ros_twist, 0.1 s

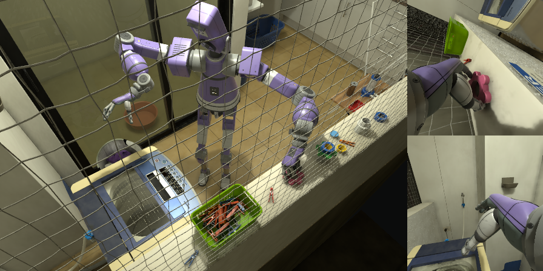R 494 -366 1289, 74 -1 -68, 35 -85 39, 96, tips 15 -12 123, 21 106 124, 4 106 125, -13 107 122. L 532 467 1148, 35 40 -85, -75 66 0, 42, tips 15 -8 124, 15 -85 125, 6 -44 67, -10 -40 59. Base. Camera 1266 245 2300, -60 -16 -79, -22 97 -2

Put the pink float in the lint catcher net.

right_twist: {linear: {x: 0.000, y: 0.000, z: 0.000}, angular: {x: 0.00, y: 0.00, z: 0.00}}
right_gripper: {position: 0.096}
right_thumb: {thumb_x: 0.000, thumb_y: 0.000, thumb_z: 0.000}
right_index: {index_x: 0.000, index_y: 0.000, index_z: 0.000}
right_middle: {middle_x: 0.000, middle_y: 0.000, middle_z: 0.000}
right_ring: {ring_x: 0.000, ring_y: 0.000, ring_z: 0.000}
left_twist: {linear: {x: -0.028, y: 0.024, z: 0.173}, angular: {x: 0.00, y: 0.01, z: 0.04}}
left_gripper: {position: 0.027}
left_thumb: {thumb_x: 0.000, thumb_y: 0.000, thumb_z: 0.000}
left_index: {index_x: 0.000, index_y: 0.000, index_z: 0.000}
left_middle: {middle_x: 0.000, middle_y: 0.000, middle_z: 0.000}
left_ring: {ring_x: 0.000, ring_y: 0.000, ring_z: 0.000}
cmd_vel: {linear: {x: 0.000, y: 0.000}, angular: {z: 0.00}}
